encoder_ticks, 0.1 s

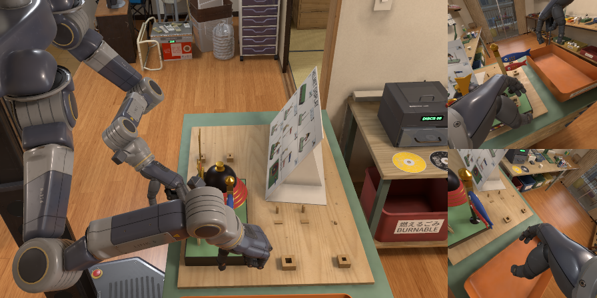R joints 88 57 -69 90 70 -84 -20, 420 -440 246, -19 5 -98, 96 24 -17, 60, tips 15 9 124, 24 84 126, 7 84 125, -10 40 66, -22 39 59. L joints -11 37 -83 98 -2 -74 98, 286 -228 193, -7 -46 -88, -97 24 -5, 48, tips 15 -16 125, 24 -78 125, 7 -78 125, -10 -40 66, -21 -39 59. Torso joints 716. Base. Camera 310 -951 975, 13 77 -63, 98 -19 -3
3049,2698,1263,3074,2843,1091,1822,60,15,9,124,24,84,126,7,84,125,-10,40,66,-22,39,59,1921,2467,1100,3163,2020,1210,3162,48,15,-16,125,24,-78,125,7,-78,125,-10,-40,66,-21,-39,59,716,0,0,2048

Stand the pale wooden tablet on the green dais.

3047,2699,1264,3072,2844,1091,1823,60,15,9,124,24,84,126,7,84,125,-10,40,66,-21,39,58,1883,2467,1109,3206,2011,1144,3179,50,15,-14,124,24,-79,125,7,-79,125,-10,-40,66,-21,-39,59,715,0,0,2048
